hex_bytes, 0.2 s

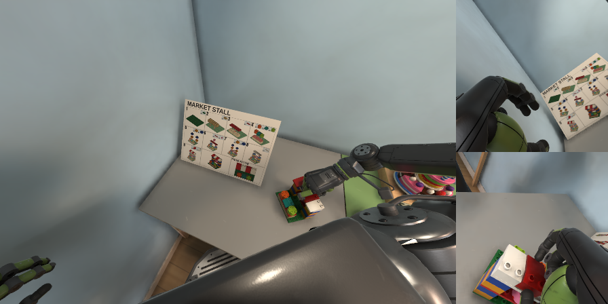R 296 539 225, -8 99 -6, -97 -9 -20, 27, tips 16 18 107, 16 76 108, 6 44 63, -10 42 56, -22 42 51. L -344 365 -5, 33 64 69, -29 77 -57, 42, tips 15 -18 124, 24 -76 126, 6 -75 125, -10 -40 66, -21 -39 59. Base. Head -19 51. Camera 636, 0 77 63, 100 0 0

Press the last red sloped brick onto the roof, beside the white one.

800800800800800800ACC80478A8197F286B8298008008008008008008008008008008008008008008008EA800800800800800800800800800800800800800800800800800800800800
